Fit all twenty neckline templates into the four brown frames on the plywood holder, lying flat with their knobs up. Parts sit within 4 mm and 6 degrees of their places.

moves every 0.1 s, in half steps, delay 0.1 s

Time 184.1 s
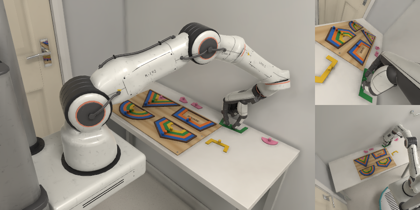C530 R591663499500600500432500574006t521547676i522586678m509562605r486557594l470555585e533553438

hold
Rt500502501i500497500
Rt500504501i500495500
Rt500505500i500494500
Rt501506500i501494500
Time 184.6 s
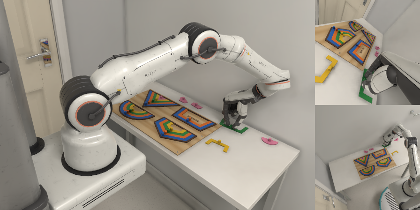C530 R591663499500600500432500574002t521549677i522583678m509562605r486557594l470555585e533553438

Rt500506500i501494500
R499500498t500503499i500497499
Rt501506497i501493497m500500498r500500498l501501498
Rt501510496i502490496m500499495r500500496l501501496
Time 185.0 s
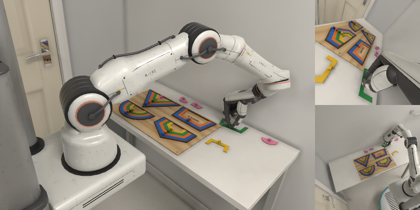C530 R591663499500600500432500574000t521551677i523580679m509562605r486557594l470555585e533553438

R497496499i502490496r500500496
R497482499m500500495r500500496l501501496
R496466501m500500495r500500496l501501496
R477454505502504499500r499500496
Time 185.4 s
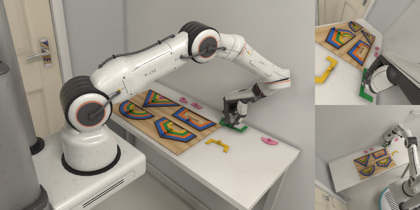C530 R590661499500600500432500574000t521552676i523579678m509562599r486557588l470557579e533552438

R453452512503506498500m500500496r499501496l500501497
R427462520505508497500m500500496r500501496l500501497
R408478525506510498500
R402492526506510498500i501491497m500501496r500501497l500501497
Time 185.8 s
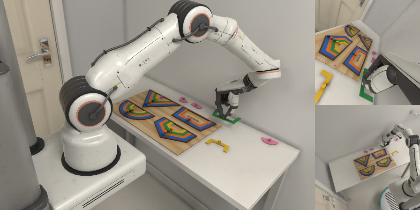C530 R579652503502600503436499577000t521552676i523579678m509562594r486558583l470558575e525538437

R401496527506510498500
R402502526506510498500m500501497r499502498
R406506524505510497500
R422514520505508497500
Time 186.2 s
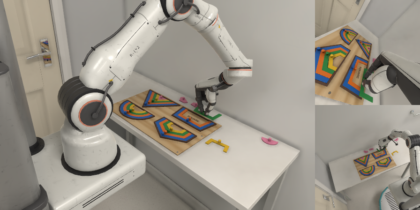C530 R557652509505600507443497582000t521552676i523579678m509563590r486559580l469559573e513524437

R442522514504506499500m500501499r500502499
R471528507
R491524501
R499514498
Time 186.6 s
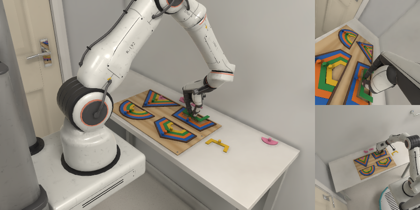C530 R547658512506599508446497584000t521552676i523579678m510564589r486561580l469559573e507520438

R501504497
hold
R501498497502500499500
hold
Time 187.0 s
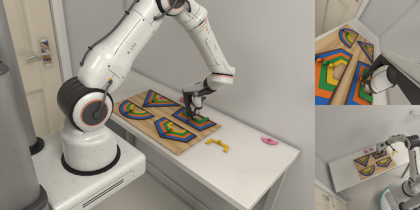C530 R547659512506599509446496584000t521552676i523579678m510564589r486561580l469559573e508521439

R499498498
hold
R500502500497500502500
R500504500493500504500
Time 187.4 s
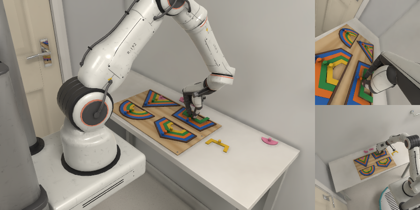C530 R547659512506599509446496584000t521552676i523579678m510564589r486561580l469559573e508521439

R500506500
R499506498498500501500
R498502497498500501500
R498500497497500502500
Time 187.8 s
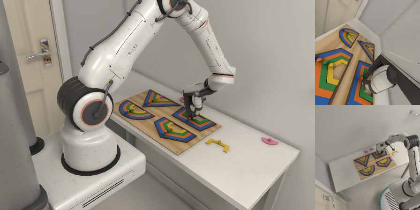C530 R547661512504600505446498584000t521552676i523579678m510564589r486561580l469559573e509523440

R500500500493500507500
R502500503489500512500
R504500502489500509500
R503502501493500507500
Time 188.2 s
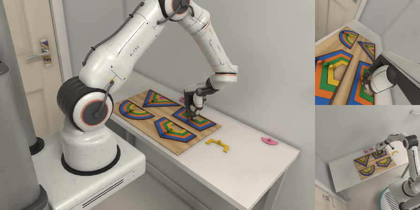C530 R547661512498600499446500584000t521552676i523579678m510564589r486561580l469559573e511525442

hold
hold
hold
Rt501508498i501493498
R499496498t500503499i500498499
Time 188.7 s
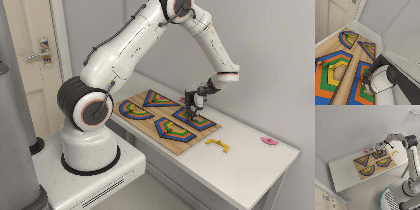C530 R547662512496600497446500584000t521552676i523579678m510564589r486561580l469559573e512527443

Rt500499500i500501500
Rt500498500i500501500
Rt500498500i500501500
Rt500498500i499502500
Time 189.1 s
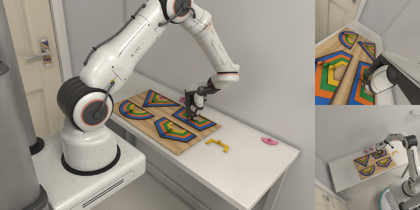C530 R547661512496600497446500584001t521550677i523581678m510564589r486561580l469559573e512527443

Rt500497500i499504500
Rm500500503r500499502l500499502
Ri500503500m500498507
Ri500502500m500496508r500497508l501498507
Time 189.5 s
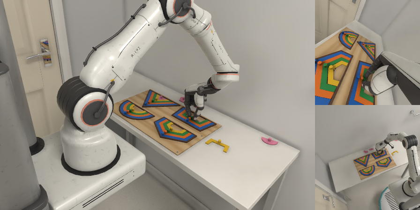C530 R547661512496600497446500584006t521547677i522585678m510564591r486560581l469558574e512527443

R499496498m499500507r500498506l501499505
R499482498m499501506
R501468494m499501505r500500503l500500502
R513464472502498499500m500500503l500500502
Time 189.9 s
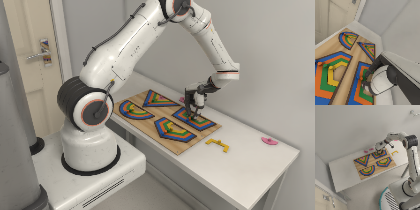C530 R548659512496600497446500584006t521547677i522586678m509562600r486558588l469557579e512526442

R528470448502496499500m500500503r500500503l500500502
R542480426502494499500m500500503r500500503l500500502
R546492417501494497500r500500503l500500502
R548498413501494497500
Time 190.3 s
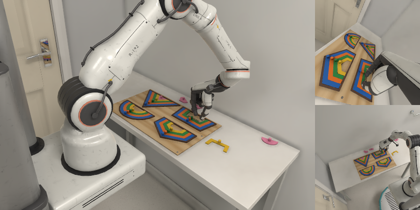C530 R555654500497600499443500582006t521547677i522586678m509562604r486558592l469557582e512522436

R548498413m500500501r500499502l501499501
R549502415500494500500l501499501
R546504417501494497500l501499501
R539510429501496497500
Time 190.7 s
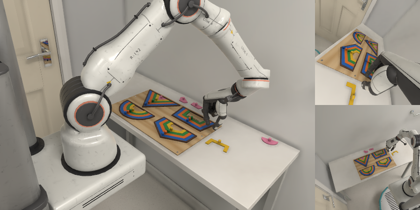C530 R566654481498600500440499580006t521547677i522586678m509562606r486557594l470556584e517523428

R528514445499496498500
R518518466
R509516482499498498500
R503510491
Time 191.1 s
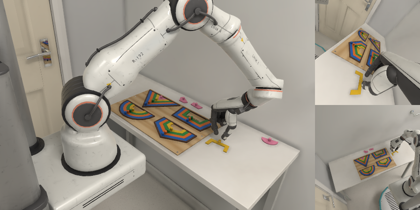C530 R572657471499600501438499578006t521547677i522586678m509562606r486557594l470556584e521526423

R499504498
R498500501
hold
hold
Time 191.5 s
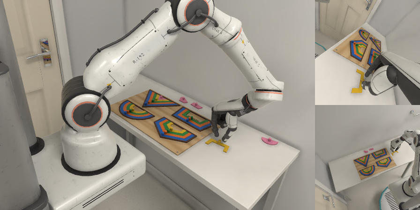C530 R572658471500600501438499578006t521547677i522586678m509562606r486557594l470556584e522527423

R499508498
R499518498
R499520498
R497516499
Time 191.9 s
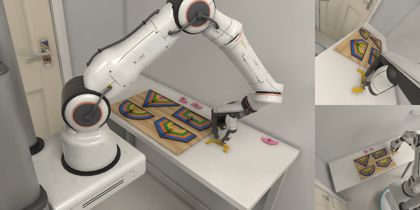C530 R572661470500600501438499578006t521547677i522586678m509562606r486557594l470556584e523528423

R497508499
hold
hold
hold
Rt501503500i500497500
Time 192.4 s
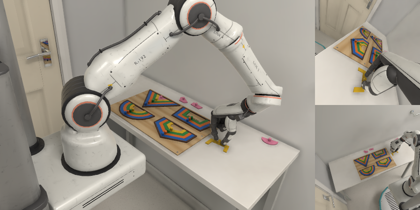C530 R572663471500600501438499578006t521547677i522586678m509562606r486557594l470556584e524529423

R499500498t500505500i500495500
Rt500505500i500495500
Rt500505500i500495500
Rt500499500i500495500
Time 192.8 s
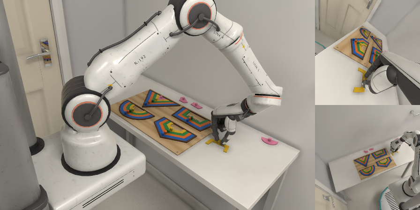C530 R572663470500600501438499578000t521551677i522582678m509562606r486557594l470556584e524529423

Rt501502499i501497499r500500499
Rt501507498i501494498m500500497r500501497l500500498
Rt501512497i501492497m500499495r500500496l501500496
R497496499t501511497i501492497r500500496l501501496
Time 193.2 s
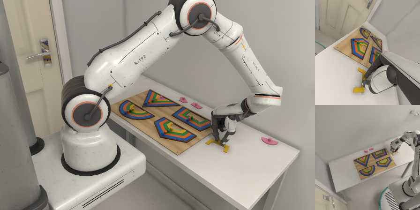C530 R572663470500600501438499578000t521551677i523580678m509562604r486557592l470556583e524529423

R497482499t501511497i502490497m500500495r500500496l501501496
R498464501500502500500m500500495r499500496l501501497
R497460502500512500500m500500496r499500496l500501497
R496462505498524501500m500500496r500501496l500501497
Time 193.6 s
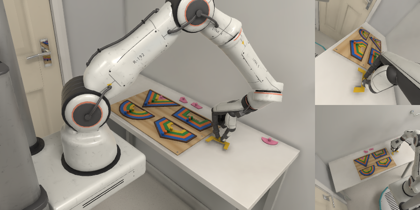C530 R572658471500600501439499579000t521552677i523580678m509562597r486557587l470557578e522527423

R494470509498532501500m500500496r500501496l500501497
R493474514500536500500m500500496r500501496l500501497
R490478514501536502500m500500496l500501497
R491478516501536502500m500501497r500502498l500501498
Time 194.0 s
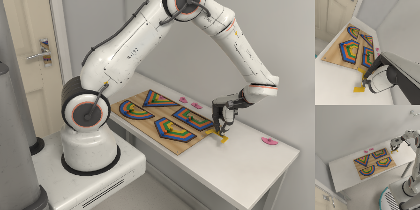C530 R571652473499600500460500592000t521552677i523580678m509562592r486558582l469558574e516520421

R491480516500538500500
R489482517500536500500m500502498r499502499
R488484515500534500500
R491484516500536500500
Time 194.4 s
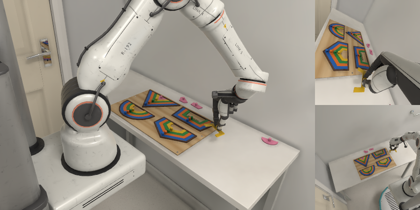C530 R569648477498600500488500599000t521552677i523580678m509564589r486560580l469559572e509514420

R489484517502536499500
R489484517502534499500
R490486514500534500500
R489488517501536502500
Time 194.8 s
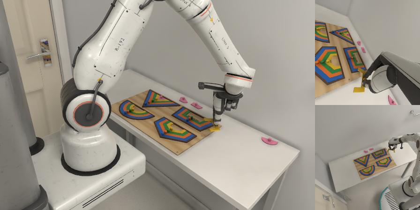C530 R567645481498600500515500599000t521552677i523580678m509564589r486560580l469559572e501509419

R489490517501536502500
R489490517500536500500
R491490516502536499500
R489490517502536499500
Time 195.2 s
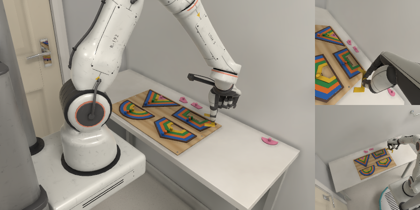C530 R565644484497600501542500591000t521552677i523580678m509564589r486560580l469559572e494505420

R489492517500536500500
R489494517500536500500
R489494517500534500500
R489496517500534500500
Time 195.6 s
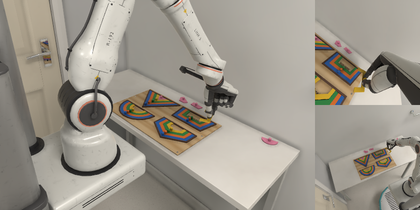C530 R563642488497600503566500575000t521553677i523580678m509564589r486560580l469559572e488503420

R492496517500536500500
R489496517500536500500
R489496517500536500500
R489498517500536500500
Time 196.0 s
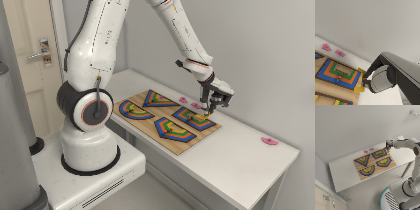C530 R561642492497600504584500554000t521553677i523580678m509564589r486560580l469559572e484502422

R491500518500534500500
R491502518500534500500
R491502516500534500500
R491502516500536500500
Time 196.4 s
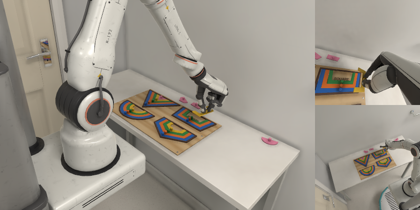C530 R559642496498600505596500529000t521552677i523580678m509564589r486560580l469559572e482502426

R489502517502536499500
R489504517500536500500
R489506517501536502500
R489506517501534502500
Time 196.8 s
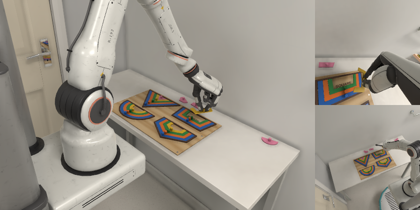C530 R557643500500600506600500501000t521553677i523580678m509564589r486560580l469559572e481504432

R491506516500534500500
R491506516500536500500
R489508517500536500500
R491510516500534500500
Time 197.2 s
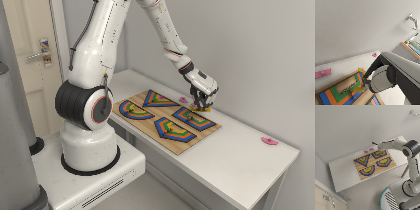C530 R555645504501600507596500474000t521553677i523580678m509564589r486560580l469559572e482507440

R491510516500534500500
R491510516501536502500
R491512516503536501500
R491512516502534499500
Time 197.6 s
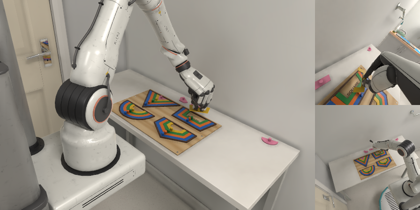C530 R553647507503600507586500448000t521553677i523580678m509564589r486560580l469559572e483513448

R491514516500536500500
R490514514500534500500
R494508509500520500500
hold
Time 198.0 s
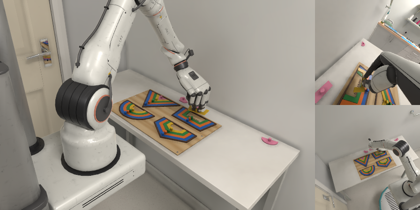C530 R551651511506600506570500428000t521552677i523580678m509564589r486560580l469559572e485519456

hold
hold
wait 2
R501498497
R502500496
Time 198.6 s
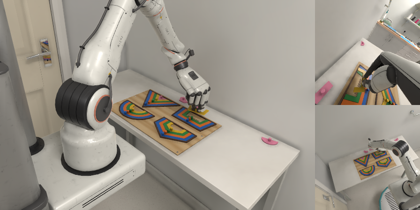C530 R552651511506600506569500428000t521553677i523580678m509564589r486560580l469559572e486520457

hold
hold
Rt502510497r500501499
hold
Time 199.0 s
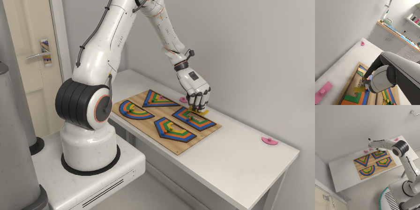C530 R552651511506600506569500428000t521553677i523580678m509564589r486560580l469559572e486520457

R498502501500508500500
R494510509500524500500
R492518513502534499500
R491522511502536499500
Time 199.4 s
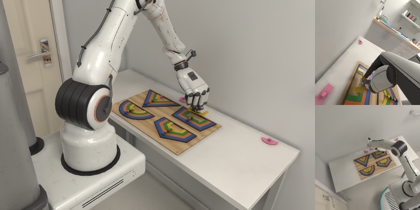C530 R551653513507600505561500420000t522552677i523580678m509564589r486561580l469559572e487523460

R494524506501528502500
R497526502501514502500
R501522497
R501510497
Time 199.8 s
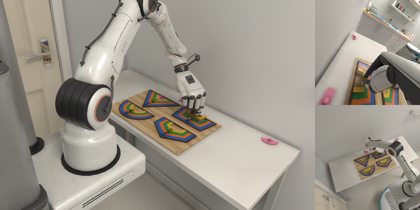C530 R550658514508600504546500411000t522552677i523580678m509564589r486561580l469559572e489530465

R501502497500500500500
hold
hold
hold
R498500497500494500500
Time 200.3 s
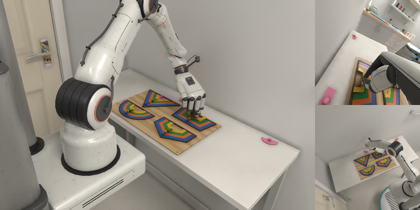C530 R550659514508600504546500411000t522552677i523580678m509564589r486561580l469559572e490531466

R495502496500490500500
R497504495
R498506497499498498500
R501504497498500501500
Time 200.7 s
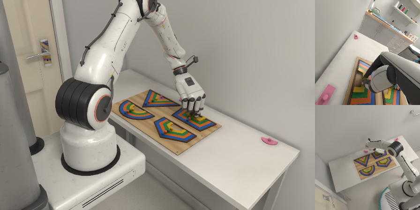C530 R550660514507600504550500413000t522552677i523580678m509564589r486561580l469559572e489530466

R499500498498500504500
R502498499491500508500
R503500501489500512500
R504500502491500511500
